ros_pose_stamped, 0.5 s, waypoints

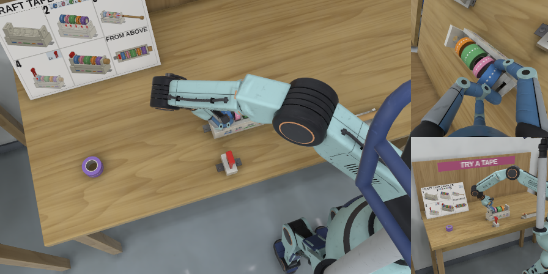R 417 300 111, 0 -68 -73, -2 73 -68, 55, tips 0 28 102, 34 19 147, -34 20 147. Base. Camera -21 514 1189, 32 -11 -94, -29 -96 1
pose: {position: {x: 0.4172, y: 0.2997, z: 0.1111}, orientation: {x: 0.007, y: -0.931, z: 0.364, w: 0.004}}
gripper: {position: 0.0554}
thumb: {thumb_x: 0.0000, thumb_y: 0.0283, thumb_z: 0.1024}
index: {index_x: 0.0343, index_y: 0.0194, index_z: 0.1471}
middle: {middle_x: -0.0341, middle_y: 0.0198, middle_z: 0.1467}
base: {forward: 0.0000, left: 0.0000, turn_left: 0.000}

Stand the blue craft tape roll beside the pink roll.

pose: {position: {x: 0.4172, y: 0.2996, z: 0.1111}, orientation: {x: 0.008, y: -0.931, z: 0.364, w: 0.004}}
gripper: {position: 0.0365}
thumb: {thumb_x: 0.0000, thumb_y: 0.0282, thumb_z: 0.1019}
index: {index_x: 0.0216, index_y: 0.0129, index_z: 0.1454}
middle: {middle_x: -0.0199, middle_y: 0.0126, middle_z: 0.1459}
base: {forward: 0.0000, left: -0.0001, turn_left: 0.000}
